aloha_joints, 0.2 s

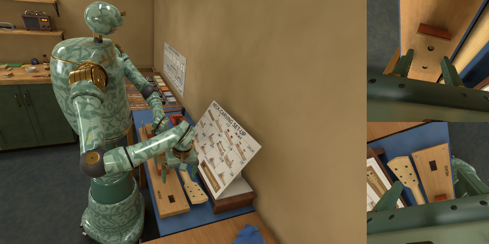R joints 17 58 -12 107 109 -131 -31, 378 -425 1059, 0 0 -100, -98 -18 0, 110. L joints 50 -17 -86 66 72 -91 31, 317 -201 944, 4 -20 -98, 98 21 0, 55. Torso joints 490. Base. Camera 285 -990 1656, 13 85 -51, 99 -11 8
[0.867, -0.299, -1.501, 1.146, 1.263, -1.584, 0.545, 0.50, 0.301, 1.006, -0.210, 1.864, 1.896, -2.284, -0.549, 1.00, 0.490, 0.000, 0.000, 0.000]

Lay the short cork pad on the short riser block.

[0.866, -0.301, -1.501, 1.143, 1.263, -1.582, 0.543, 0.62, 0.302, 1.007, -0.210, 1.864, 1.896, -2.284, -0.549, 1.00, 0.490, 0.000, 0.000, 0.000]
